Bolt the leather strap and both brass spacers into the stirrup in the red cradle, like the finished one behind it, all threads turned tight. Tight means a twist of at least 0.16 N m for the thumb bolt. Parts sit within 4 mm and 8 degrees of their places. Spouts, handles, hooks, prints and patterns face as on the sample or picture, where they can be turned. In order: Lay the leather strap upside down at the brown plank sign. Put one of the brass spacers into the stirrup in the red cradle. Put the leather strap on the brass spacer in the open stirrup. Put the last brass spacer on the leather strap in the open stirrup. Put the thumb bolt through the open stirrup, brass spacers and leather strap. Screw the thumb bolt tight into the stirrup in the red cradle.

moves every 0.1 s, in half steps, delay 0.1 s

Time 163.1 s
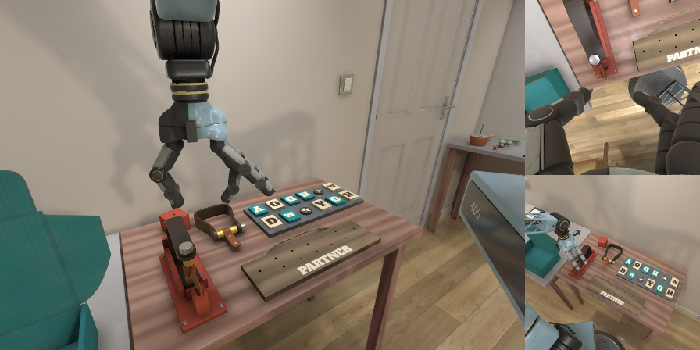C522 R468557358500600500598500519069t500452675i530623658m500545678r470624657e514423274

done
